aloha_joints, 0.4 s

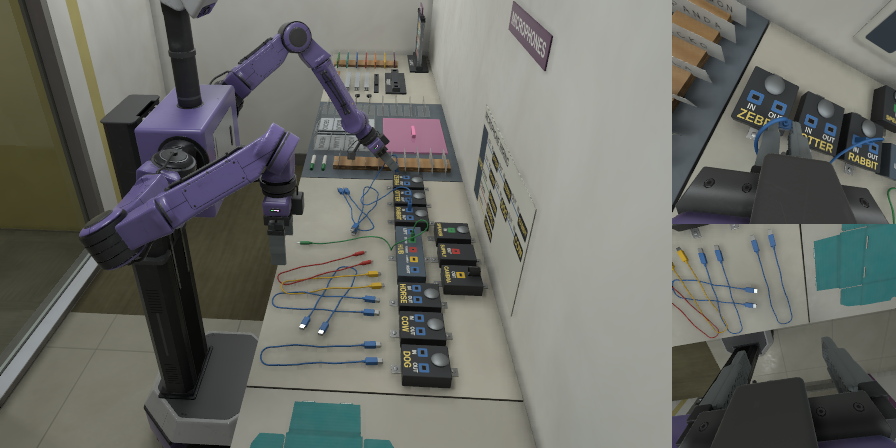R joints 78 98 129 120 -15 -147 85, 345 -429 330, 0 0 -100, 0 -100 0, 94. L joints 134 26 -6 102 -36 12 17, 604 383 108, 65 -2 -76, 18 -97 18, 15. Torso joints 767. Base. Camera 508 -1311 951, -5 84 -54, 100 6 0
[2.339, 0.449, -0.105, 1.788, -0.620, 0.215, 0.302, 0.16, 1.360, 1.709, 2.254, 2.095, -0.257, -2.568, 1.488, 1.00, 0.767, 0.000, 0.000, 0.000]

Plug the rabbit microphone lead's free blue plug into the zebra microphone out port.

[2.179, 0.426, -0.040, 1.585, -0.722, 0.148, 0.218, 0.00, 1.361, 1.712, 2.254, 2.097, -0.256, -2.566, 1.486, 1.00, 0.767, 0.000, 0.000, 0.000]
